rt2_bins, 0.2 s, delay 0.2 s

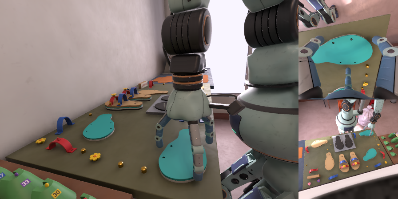R 191 259 32, 0 0 -100, 65 76 0, 129, tips 0 -73 147, 63 36 147, -62 36 146. Base. Camera 161 571 254, 33 -90 -29, -94 -32 -8

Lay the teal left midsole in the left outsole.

0 129 128 124 128 128 128 22 128 128 128 128 128 128 128 128 128 128 128 128
